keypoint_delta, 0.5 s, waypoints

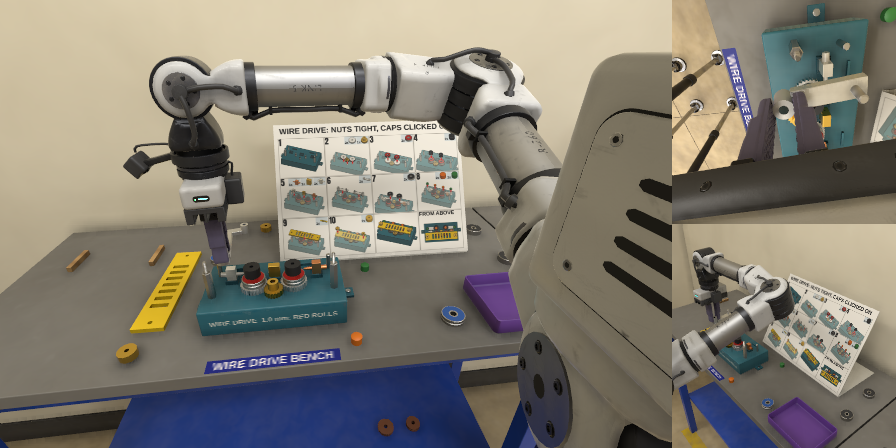R -174 261 410, 0 100 0, -22 0 97, 18. Base. Camera 412, -1 47 88, 100 1 0

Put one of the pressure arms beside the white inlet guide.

R481507532482500522520500480 B500500500
